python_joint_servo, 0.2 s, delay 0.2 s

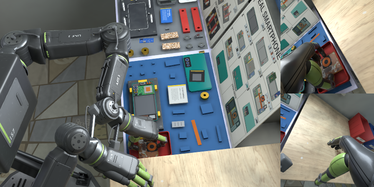R joints 99 43 -68 110 -108 98 -119, 491 -155 174, 0 0 -100, 100 0 0, 96, tips 15 -12 123, 21 106 124, 4 106 125, -13 107 122, -28 104 102. L joints 88 20 -87 106 52 -100 98, 493 39 10, 0 -1 -100, -96 -27 1, 34, tips 16 -14 112, 17 -81 113, 7 -45 63, -10 -43 56, -22 -41 51. Torso joints 262. Base. Camera 740 -680 1264, -20 58 -79, 97 20 -9
right.servo_j([1.732, 0.755, -1.190, 1.916, -1.889, 1.714, -2.069])
right.gripper.move(0.096)
right.move_thumb(0.015, -0.012, 0.123)
right.move_index(0.021, 0.106, 0.124)
right.move_middle(0.004, 0.106, 0.125)
right.move_ring(-0.013, 0.107, 0.122)
right.move_little(-0.028, 0.104, 0.102)
left.servo_j([1.538, 0.348, -1.513, 1.851, 0.914, -1.739, 1.706])
left.gripper.move(0.034)
left.move_thumb(0.016, -0.014, 0.112)
left.move_index(0.017, -0.081, 0.113)
left.move_middle(0.007, -0.045, 0.063)
left.move_ring(-0.010, -0.043, 0.056)
left.move_little(-0.022, -0.041, 0.051)
torso.move(0.262)
base.move(0.000, 0.000, 0.000)

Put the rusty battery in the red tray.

left.servo_j([1.536, 0.348, -1.514, 1.851, 0.912, -1.738, 1.706])
left.move_thumb(0.015, -0.014, 0.112)
left.move_index(0.017, -0.081, 0.114)
left.move_ring(-0.011, -0.043, 0.057)
left.move_little(-0.022, -0.041, 0.052)
